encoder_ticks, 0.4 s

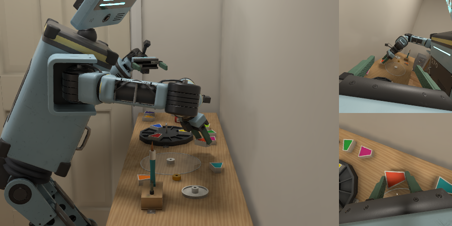R joints 112 37 -102 118 -130 66 70, 516 -96 71, 50 19 -85, 37 -93 1, 51. L joints 32 52 14 121 -47 70 -48, 395 251 288, 14 -99 -7, -99 -14 3, 110. Torso joints 418. Base. Camera -11 -1709 621, 23 94 -26, 97 -24 0
3328,2472,889,3396,573,2797,2843,51,2414,2643,2207,3424,1517,2840,1496,110,418,0,0,2048

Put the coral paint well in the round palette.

3392,2462,842,3350,830,2572,2316,38,2416,2644,2208,3425,1518,2840,1498,110,416,0,0,2048
